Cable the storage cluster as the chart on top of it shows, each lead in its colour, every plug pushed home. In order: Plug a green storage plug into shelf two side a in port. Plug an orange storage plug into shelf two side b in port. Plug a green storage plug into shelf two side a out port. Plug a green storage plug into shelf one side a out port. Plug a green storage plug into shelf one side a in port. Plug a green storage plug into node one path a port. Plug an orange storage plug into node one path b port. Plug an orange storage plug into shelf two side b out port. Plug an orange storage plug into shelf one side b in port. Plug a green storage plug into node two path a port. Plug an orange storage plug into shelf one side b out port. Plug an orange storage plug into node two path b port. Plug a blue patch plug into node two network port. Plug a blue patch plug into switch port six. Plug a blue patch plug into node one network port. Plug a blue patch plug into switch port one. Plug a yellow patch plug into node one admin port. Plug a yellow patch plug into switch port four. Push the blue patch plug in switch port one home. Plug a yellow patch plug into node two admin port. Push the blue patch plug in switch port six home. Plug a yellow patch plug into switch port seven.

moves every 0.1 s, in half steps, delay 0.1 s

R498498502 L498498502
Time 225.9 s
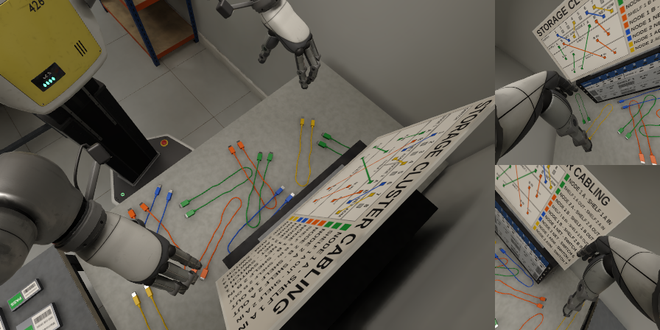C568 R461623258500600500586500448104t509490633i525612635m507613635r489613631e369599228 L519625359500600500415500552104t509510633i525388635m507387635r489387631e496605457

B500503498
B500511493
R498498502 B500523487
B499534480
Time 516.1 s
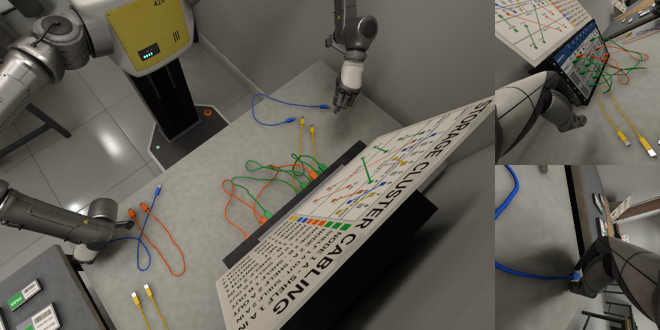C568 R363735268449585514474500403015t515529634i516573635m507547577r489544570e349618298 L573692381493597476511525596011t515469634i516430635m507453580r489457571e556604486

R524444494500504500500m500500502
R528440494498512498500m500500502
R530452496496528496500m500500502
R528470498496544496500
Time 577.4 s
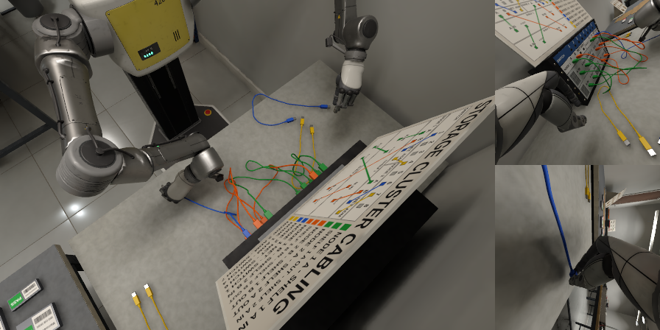C568 R425731319437571532455500411000t516539636i517561637m507547571r489544563e415628301 L573692381493597476511525596011t515469634i516430635m507453580r489457571e556603486

Rt502518494m500501497
R498496500t502520493i504480492r500502499
R498480500t502521493i504478492
R500462498502498498500t502522493m500501499
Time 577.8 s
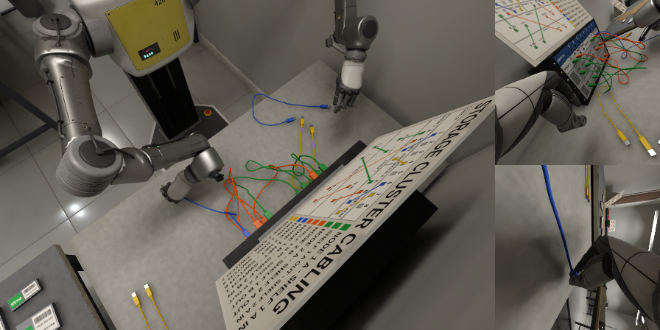C568 R425730319437570532455500411000t517539636i518561637m507548568r489546561e415628301 L574692381493597476511525596011t515469634i516430635m507453580r489457571e556603486

R510452496508486496500t502522493
R524450494514472494500t502522492
R540448491524456494500t503523492i503476490e498454504
R552442489530446496500t503526490i504472488e498450506
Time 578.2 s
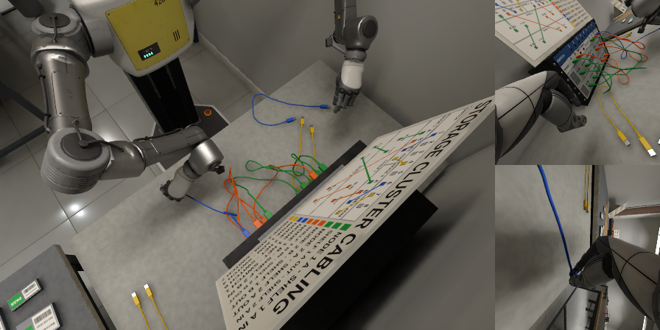C568 R429720317435570528469509405000t517540636i518562637m507549567r489547560e413620300 L573692381493597476511525596011t515469634i516430635m507453580r489457571e556603486

R556438487534440498500t504530488i505469486e494452506
R556438487534438500500t504533486i507466484
R558438487534438504500t505536483i508463481
R558440489534440508500t505539481i508460478
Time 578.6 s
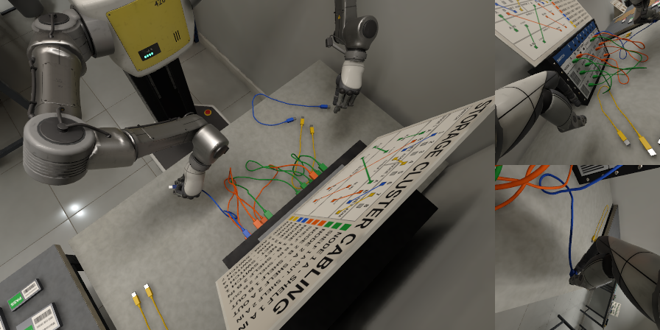C568 R442707314426566513513533407000t517540636i517561637m507549567r489547560e412609302 L574692381493597476511525596011t515469634i516430635m507453580r489457571e556604486

R558440489534438512500t505539481
R556442489532438516500t505539481i508461479
R556442489528438520500t505539481
R556442491526438522500t505539481e528476520
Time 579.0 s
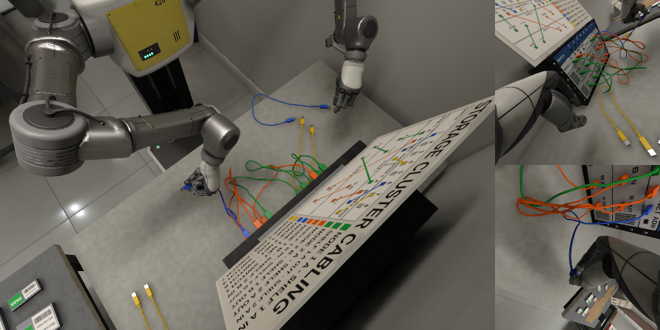C568 R454694311418557492546557432000t517540636i517561637m507549567r489547560e412603304 L574692381493597476511525596011t515469634i516430635m507453580r489457571e556604486

R554442491524438526500t505539481e532474524
R554442491520438528500t505539481
R554448491516438530500t505539481
R552454491514438532500t505539481
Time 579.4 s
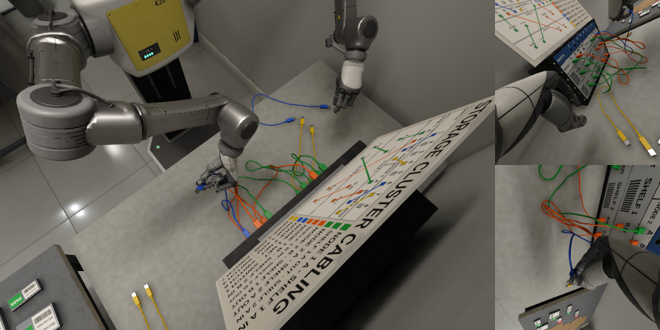C568 R467681307419544462556576468000t517540636i517561637m507549567r489547560e419597308 L574692381493597476511525596011t515469634i516430635m507453580r489457571e556604486

R552464491510438534500t505539481
R550472491504438534500t505539481
R550482491500438534500t505539481
R548492491496438534500t505539481e544506529
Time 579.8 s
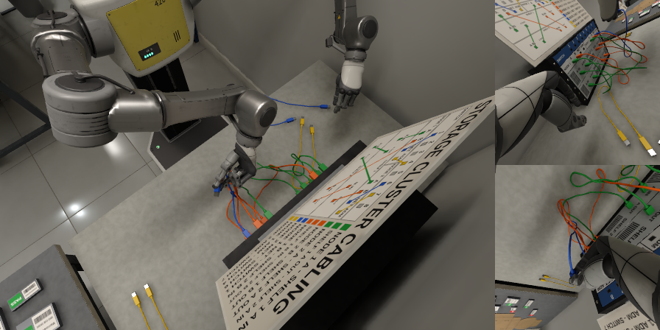C568 R480673304435528430543590497000t517540636i517561637m507549567r489547560e427596314 L574692381493597476511525596011t515469634i516430635m507453580r489457571e556604486

R546502489492438534500t505539481e542508529
R546508489488438532500t505539481
R542510489486440530500t505538481
R540510487484446526500t505538481
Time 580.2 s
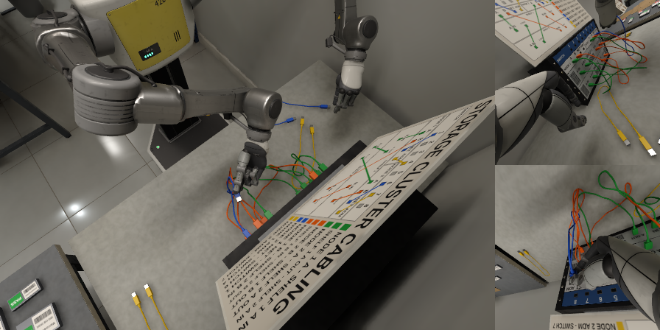C568 R492673300468510406517598505000t517540636i517561637m507549567r489547560e436598320 L574692381493597476511525596011t515469634i516430635m507453580r489457571e555604486

R542510475488460518500t505538481
R541510463492476510500t505538482
R535508459496488504500t505538482
R526506466t505538482
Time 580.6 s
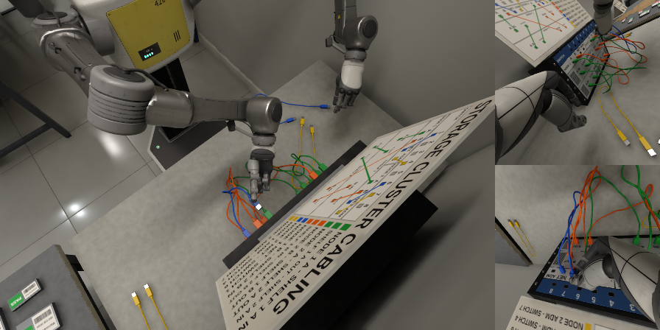C568 R503675294492500400504600500000t517540635i517561637m507549567r489547560e440601322 L573692381493597476511525596011t515469634i516430635m507453580r489457571e555604486

R512502480t505538481i508460478
Rt505538481
Rt503531487i506467484r500500499
Rt502523492i504475490m500500499
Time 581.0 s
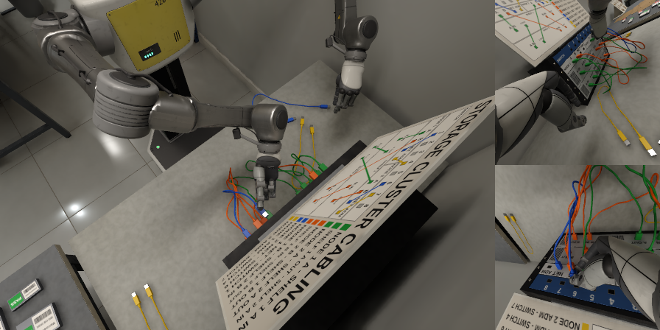C568 R506676290493500400504600500000t517540635i517561637m507549567r489547560e440603322 L574692381493597476511525596011t515469634i516430635m507453580r489457571e555604486

Rt502520493i504478491
Rt501520493i503477491
Rt502521493m500500501
Rt502521493
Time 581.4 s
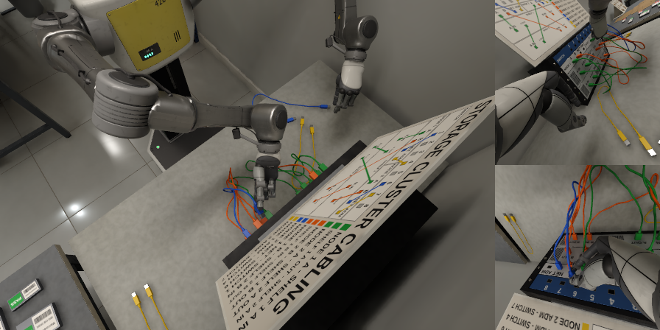C568 R506676290493500400504600500000t517540636i528560637m507549567r489547559e440603322 L574692381493597476511525596011t515469634i516430635m507453580r489457571e555604486

Ri492478491r500500501
hold
R496498500t505520493i493477490
Rt506521493i502477491
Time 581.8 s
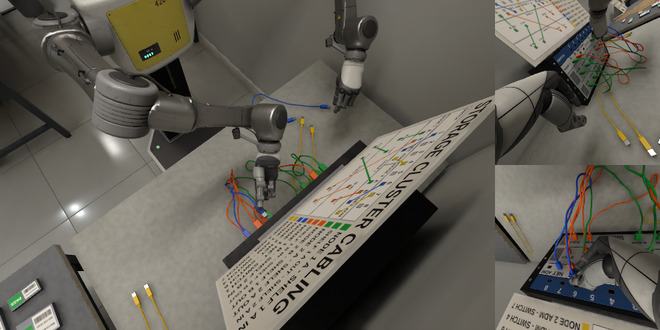C568 R506676290493500400504600500000t517539636i518561637m507549568r489547560e440603321 L574692381493597476511525596011t515469634i516430635m507453580r489457571e555604486

Rt506521492i504478491
Rt506522492
Rt506521493
Rt506520493i494476489
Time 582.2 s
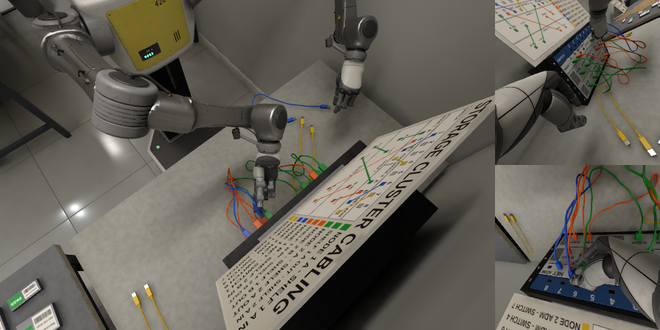C568 R506676290493500400504600500000t517541635i530559637m507549568r489547560e440603321 L574692381493597476511525596011t515469634i516430635m507453580r489457571e555604486

Rt507520493
Rt508521493i493477490
Rt509522493i500478491
Rt509523492i502479492
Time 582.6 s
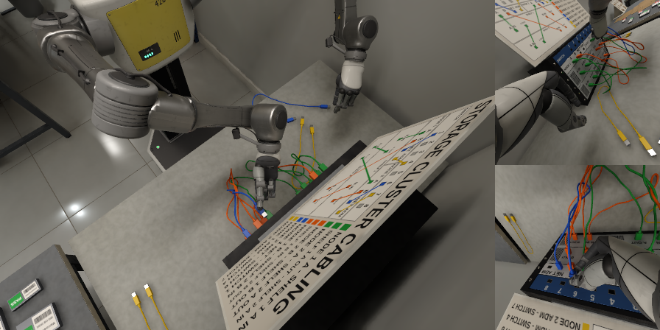C568 R506676290493500400504600500000t516539636i517561637m507549568r489547560e440603321 L574692381493597476511525596011t515469634i516430635m507453580r489457571e555604486

Rt509523492
Rt509522492i504479492
Rt509522493
Rt509521493
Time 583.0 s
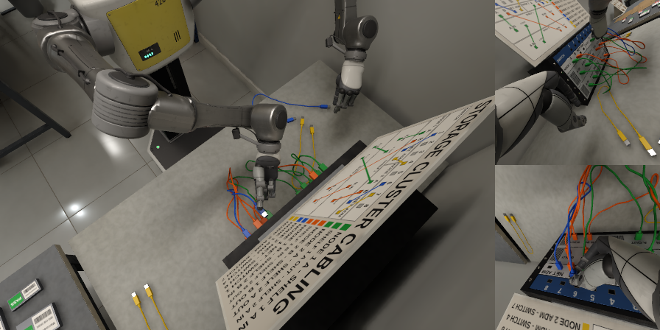C568 R506676290493500400504600500000t517540636i518562637m507549568r489547560e440603321 L574692381493597476511525596011t515469634i516430635m507453580r489457571e555604486

Rt509521493i502477491
Rt509520493i501476491
Rt509521493
Rt509521493i502477491
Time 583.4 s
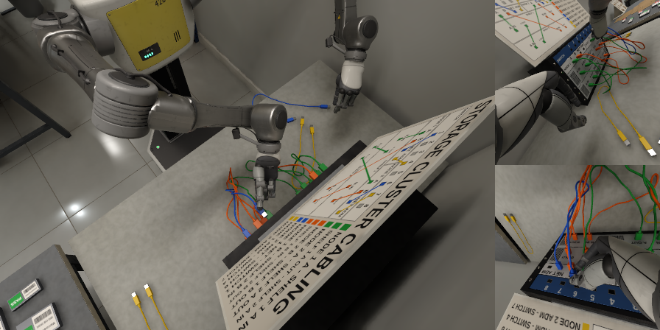C568 R506676290493500400504600500000t517540636i524561638m507549568r489547560e440603321 L574692381493597476511525596011t515469634i516430635m507453580r489457571e555604486

Rt509521493i498476490
Rt509521493
Rt509521493i502477491
Rt510522492i504479492
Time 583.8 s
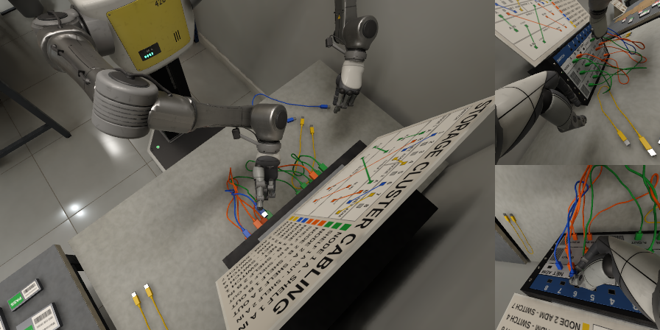C568 R506676290493500400504600500000t517539636i517561637m507549568r489547560e440603321 L574692381493597476511525596011t515469634i516430635m507453580r489457571e555604486

Rt510522492
Rt509522493i503478492
Rt509520493i502476491
Rt509520493i503477491
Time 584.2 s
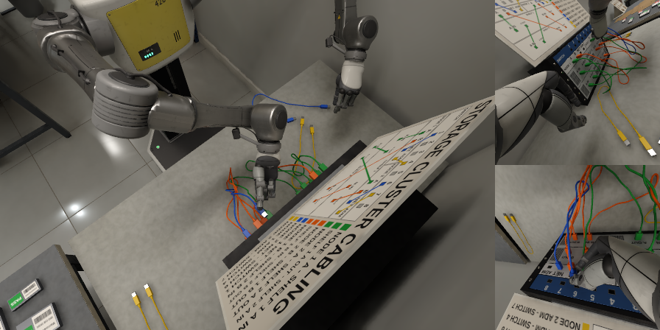C568 R506676290493500400504600500000t517540636i517563637m507549568r489547560e440603321 L574692381493597476511525596011t515469634i516430635m507453580r489457571e555604486

Rt509520493
Rt509520493
Rt509521493
Rt509521493
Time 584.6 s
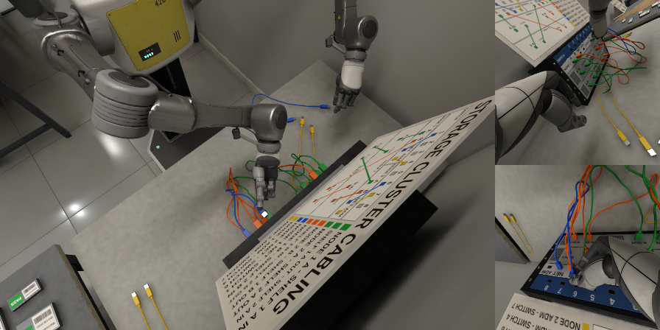C568 R506676290493500400504600500000t517540636i517562637m507549568r489547560e440603321 L574692381493597476511525596011t515469634i516430635m507453580r489457571e555604486

R496498500500498500500t509521493
R496496500500494500500t509521493e502496502
R498496500500492500500t509521493
R500496500500490498500t509521493
R500496498500490498500t509521493
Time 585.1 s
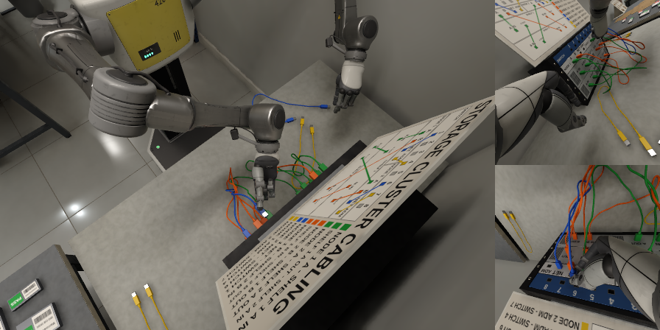C568 R506676290497500400504600500000t517540636i517562637m507549568r489547560e440602321 L574692381493597476511525596011t515469634i516430635m507453580r489457571e556603486

R500496494502492500500t509521493
R502496494t509521493
R504498492t509520493
R504498492t509520493
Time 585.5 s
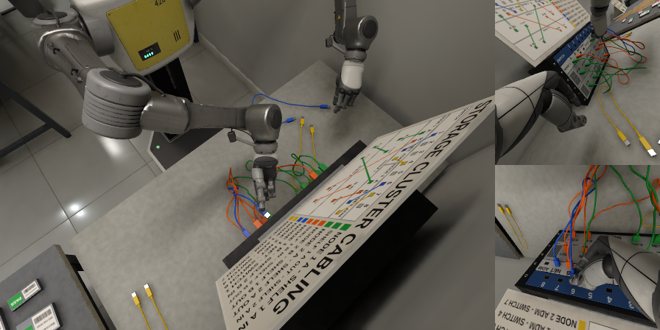C568 R507675289503501400504600501000t517540636i517562637m507549568r489547560e438601320 L573692381493597476511525596011t515469634i516430635m507453580r489457571e556603486

R504498492t509520493
R502498494t509521493
Rt509524491i504474489
Rt509528489i505471487
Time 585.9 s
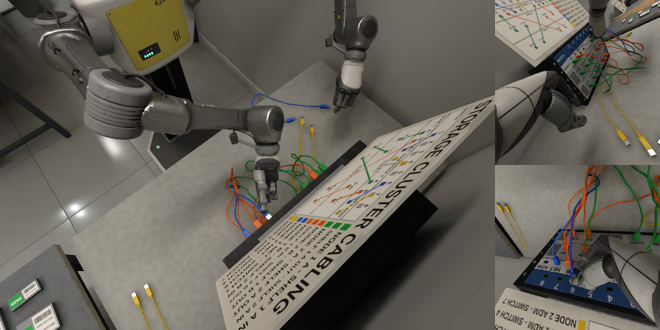C568 R508675288502501400504600501000t517540636i517562637m507549568r489547560e438602320 L573692381493597476511525596011t515469634i516430635m507453580r489457571e556603486

Rt510531487i506467485
Rt510534485i505464482
Rt510537482i507462479
Rt511539481i509460478
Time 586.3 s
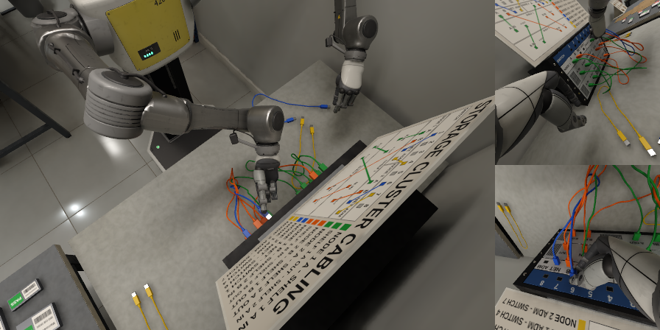C568 R508675288502501400504600501000t517540636i517562637m507549568r489547560e438602320 L573692381493597476511525596011t515469634i516430635m507453580r489457571e556604486

Rt510538481i508461479
Rt510538481
R498498498t510538481
R494498504t510538481
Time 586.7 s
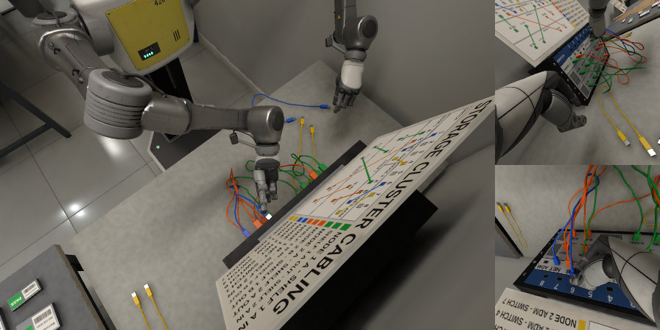C568 R508675288502501400504600501000t517540635i517562637m507549568r489547560e438602320 L573692381493597476511525596011t515469634i516430635m507453580r489457571e556604486

R494500504t510538481
R496500500t510535484i508464482
R498500494t509527489i505471487m500500499r500500499
R500498492t509520493i504479492
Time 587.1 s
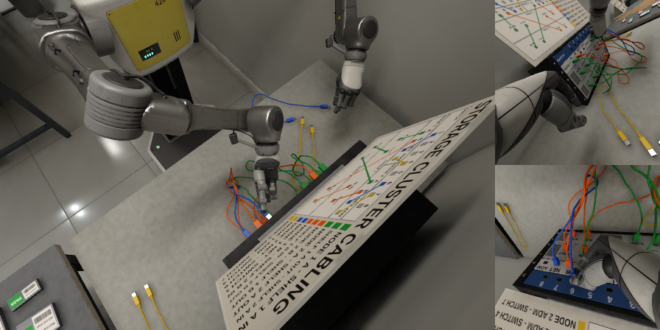C568 R508676288503501400504600501000t517540635i517562637m507549568r489547560e438602320 L574692381493597476511525596011t515469634i516430635m507453580r489457571e556603486

R502498492t508522493i504476491
Rt509525491i504471488
Rt509528489i503467485
Rt510532486i504464481m500500501r500500501
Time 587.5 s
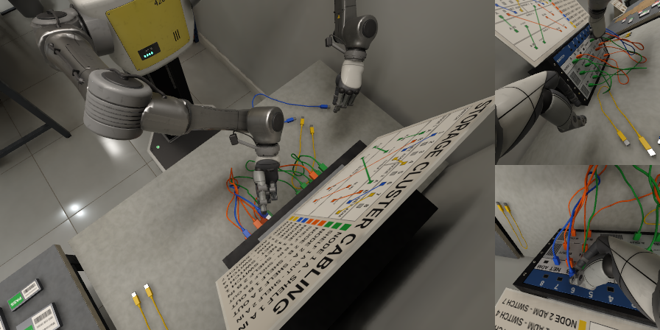C568 R508676288502501400504600501000t517540636i521562637m507549567r489547559e438602320 L573692381493597476511525596011t515469634i516430635m507453580r489457571e556604486

Rt510535484i506462480
Rt511538481i508460478
Rt511539481i509461479
Rt511539481
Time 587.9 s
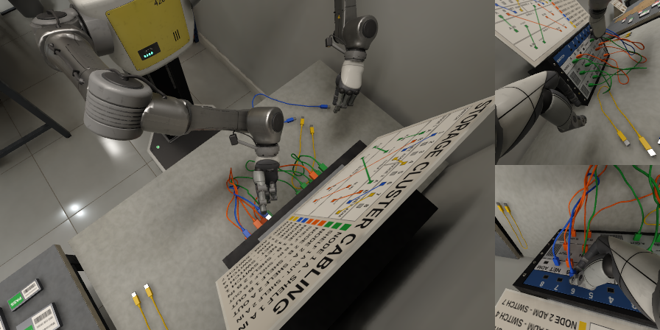C568 R508676288502501400504600501000t517540636i517561637m507549568r489547560e438602320 L573692381493597476511525596011t515469634i516430635m507453580r489457571e556604486

R500498498t511539481
R496498502t511538481
R494496504t511538481
R494494500t511539481
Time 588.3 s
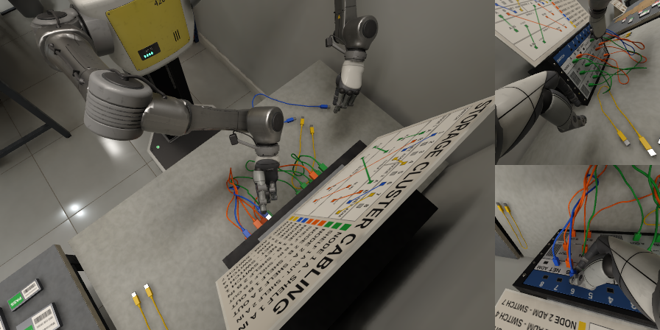C568 R508676288503501400504600501000t517540636i517561637m507549568r489547560e438602320 L574692381493597476511525596011t515469634i516430635m507453580r489457571e556604486

R496494496t510532487i507468485m500500499r500500499
R500496492t509523491i504475490
R502498492t509522492i504477491
Rt509526490i505473488
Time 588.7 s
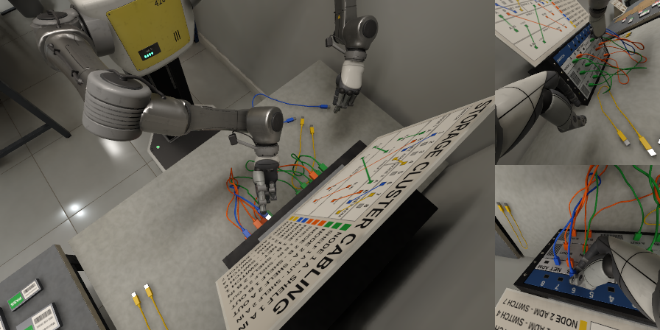C568 R508675287502501400504600501000t517540636i518561637m507549567r489547560e438602319 L573692381493597476511525596011t515469634i516430635m507453580r489457571e556603486

Rt509529488i503468484
Rt510532486i504464482m500500501r500500501
R498498496t510535484i507463481
Rt511539482i509461479
